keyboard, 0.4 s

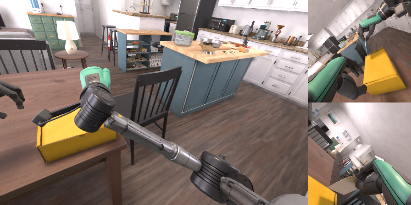R -165 237 407, -10 69 72, -38 -69 61, 0, tips 13 42 124, 25 50 125, 6 53 125, -10 43 56, -22 42 51. L -374 276 310, 29 92 26, -64 39 -67, 30, tips 15 -25 124, 24 -69 126, 6 -69 125, -9 -40 66, -21 -39 60. Base. Head -25 20. Camera 1193, 6 56 83, 99 -11 0

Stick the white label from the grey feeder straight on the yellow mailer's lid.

R> a51 f8 s15 i2 q2 j1 middle 0 -1 -1 L> d11 f6 w30 i2 e4
